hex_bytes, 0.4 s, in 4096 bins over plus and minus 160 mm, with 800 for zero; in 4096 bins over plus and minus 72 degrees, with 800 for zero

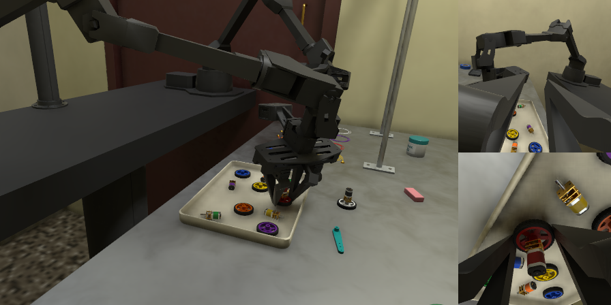R 105 273 519, -16 96 25, -88 -2 -48, 33. L 164 88 733, -55 -14 -83, -84 2 55, 19. Camera 296, 1 35 94, 100 -4 0

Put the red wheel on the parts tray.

81180283A8018017F5A818008007FF7FB800801B83
